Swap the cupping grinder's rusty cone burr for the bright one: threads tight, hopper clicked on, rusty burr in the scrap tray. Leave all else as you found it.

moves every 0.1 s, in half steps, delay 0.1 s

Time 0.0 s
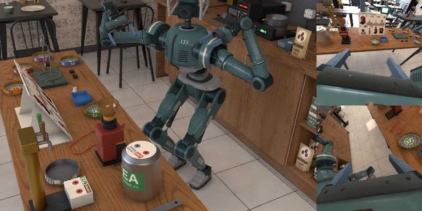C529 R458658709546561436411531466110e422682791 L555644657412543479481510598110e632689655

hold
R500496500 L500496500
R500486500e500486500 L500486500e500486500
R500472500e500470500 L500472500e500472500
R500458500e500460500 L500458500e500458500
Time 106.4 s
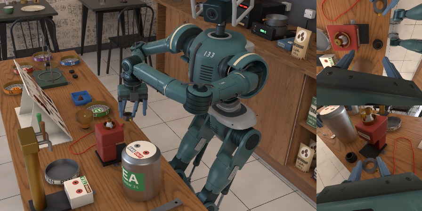C529 R469703590482558420402500522042e478672709 L479686557500600500595500532082e536639509

L525536502500402500500
L521542501502400499500
L519546501502400499500
R498484492 L517548502502402499500
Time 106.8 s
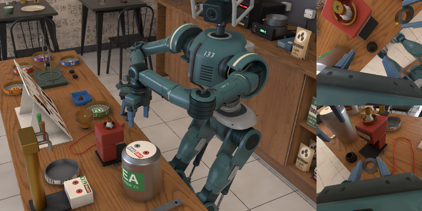C529 R469703590482558420402500522042e478672709 L484693558500600500551500586082e539643506

R490456478500502500500 L517548502500402500500
R483432459500504500500 L516550500500402500500
R475424447500506500500 L515550500502402499500
R473426439e458492426 L515552502502402499500
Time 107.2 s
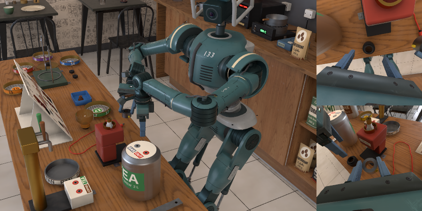C529 R467696585481558421403500523042e474672704 L488703558500600500484500599082e541648505

R470430434498504501500e459488418 L515552502502402499500
R468436426499506502500e462488411 L513556501500414500500
R464444421e467488405 L510566499500436500500
R463458417500504500500e473488408 L504558501500462500500
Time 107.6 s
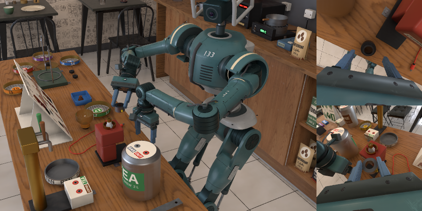C529 R461681572478558421404500527042e466670687 L491714558500600500426500567082e543655504

R464476419500504500500e483492413 L502532501
R472504433498504501500e495502433
R484538463
R493556488
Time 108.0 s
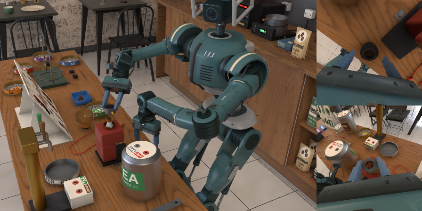C529 R454676555476558422404500529042e462668670 L492722558500600500416500554082e543659505

R498552499
R500534500
R501516502
R501504502
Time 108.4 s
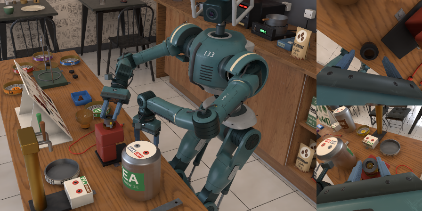C529 R453686553476557422405500530042e464673670 L492722558500600500416500554082e544659505

hold
hold
R500500500510502497500 L500524500
R500502500517502495500 L499548502
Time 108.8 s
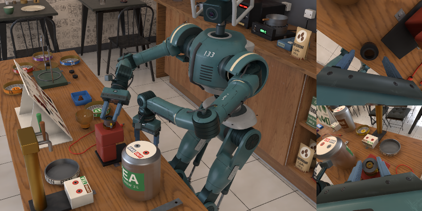C529 R453687554476558422405500530042e464674670 L492722558500600500416500554082e544659505

R499506498514500496500 L501554502
R500510500506500498500 L498540501
R499506498 L500522500
R498502494
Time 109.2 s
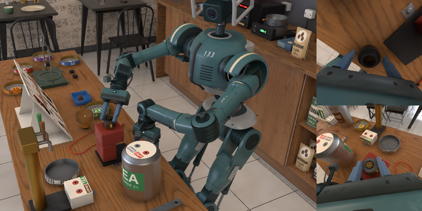C529 R453688553476564427405500531042e463671667 L492732559500600500416500554082e544663506

R499502496490500503500 L500500500
R501502502483500505500
R501504504485500504500
R501504504
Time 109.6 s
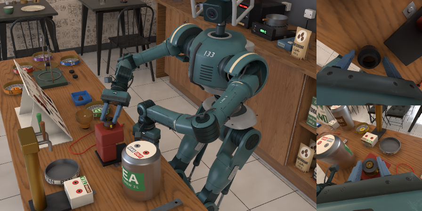C529 R453689553475558423405500531042e464674669 L492732559500600500416500554082e544664506

R501502502
hold
hold
L500500500500500500467
hold
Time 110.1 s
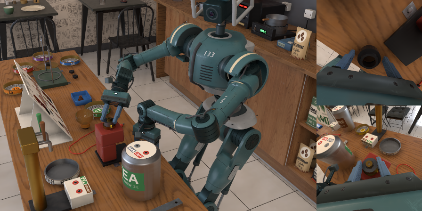C529 R453689553475557422405500531042e465675670 L492732559500600500416500554082e544664506

hold
hold
hold
hold
